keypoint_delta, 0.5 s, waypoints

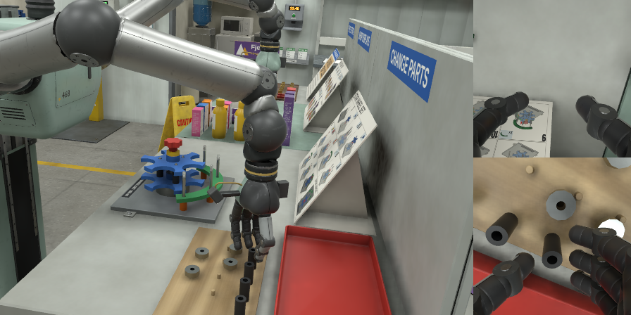R 59 440 728, -1 100 0, -37 0 93, 30, tips 0 -25 145, 23 23 147, 0 23 147, -23 23 147. L 107 280 1348, 0 100 -1, 16 1 99, 41, tips 0 30 145, 23 -102 129, 0 -28 146, -23 -100 131. Base. Camera 495, 2 34 94, 100 -6 0

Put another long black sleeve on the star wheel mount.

R500514499494500515506500487t500508500i500491500m500491500r500491500 L501500499499500506498501498t500499500i500501500m500500500r500497497 B500500500
